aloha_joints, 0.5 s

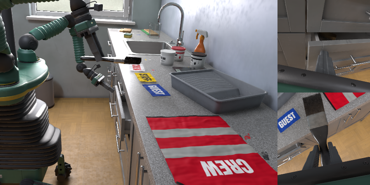R joints 85 33 90 80 142 -73 11, 521 -408 486, 41 -8 -91, -20 -98 0, 26. L joints 43 61 20 121 140 48 -16, 572 251 83, 82 -26 -51, -31 -95 0, 0. Torso joints 507. Base. Camera 577 -1413 752, 10 92 -38, 99 -8 7
[0.748, 1.070, 0.358, 2.118, 2.435, 0.830, -0.286, 0.00, 1.490, 0.569, 1.563, 1.403, 2.485, -1.278, 0.194, 0.23, 0.507, 0.000, 0.000, 0.000]

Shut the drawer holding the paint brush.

[0.712, 1.096, 0.379, 1.983, 2.427, 0.742, -0.224, 0.00, 1.493, 0.569, 1.566, 1.405, 2.486, -1.277, 0.194, 0.00, 0.507, 0.000, 0.000, 0.000]
